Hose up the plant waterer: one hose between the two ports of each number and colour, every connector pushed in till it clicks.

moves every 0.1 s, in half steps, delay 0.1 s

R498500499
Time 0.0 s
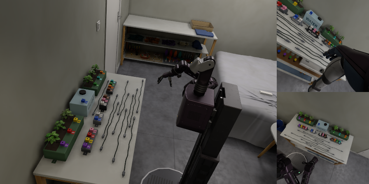C534 R574706585500600500404500527080t513490603i518589604m503590605r489590602l476588586e657692577

R499504497
R499516497e500518500
R497534497e500536500
R498548499e501546498
R498554499e504548495
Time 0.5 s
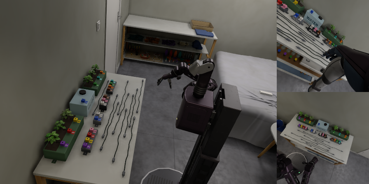C534 R574710585500600500404500527080t513490603i518589604m503590605r489590602l476588586e657695577

R498554499e503550497
R497550497e501550498
R496542499e500546500
R498540499e500542500
R498534499e499540504
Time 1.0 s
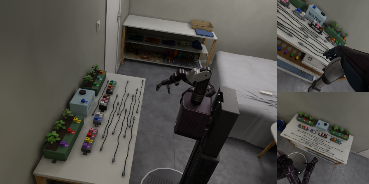C534 R574724585500600500404500527080t513490603i518589604m503590605r489590602l476588586e657707576

R499522497e496532505
hold
hold
hold
hold
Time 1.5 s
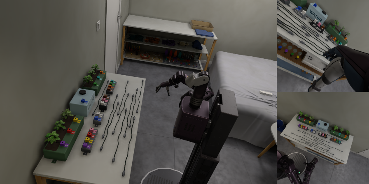C534 R574728585500600500404500527080t513490603i518589604m503590605r489590602l476588586e656713577

hold
Rm500499500
Ri498500500m500487500r500493501l500499501
Ri497500500m500460488r500468497l501483506
Ri496500500m501453471r501447476l505456499
Ri497500500m502463460r502453458l506447476
Ri498500500m502483468r502474460l504463460
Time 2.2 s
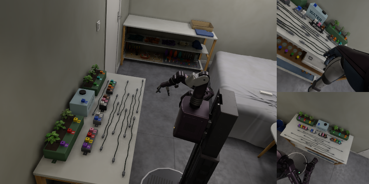C534 R574728585500600500404500527069t513490603i515589604m503554595r490559599l478570592e657713577

Rr500495476l501486465
Rr500499493
Rm500499498r500500495l501500495
Rm500500499r501500498l501500498
R494502498499500502500
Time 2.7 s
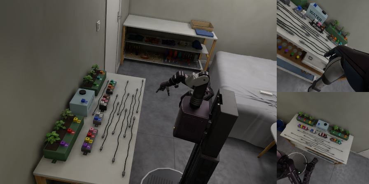C534 R574728585500600500404500527061t513489603i513589604m505537563r491533558l482532551e657713577

R490504498497502503500r500500499
R486506497494504504500e496510500
R480508497493504508500r500500499e489520500
R472510495491504512500e487526499
R464510493488504515500e483530500
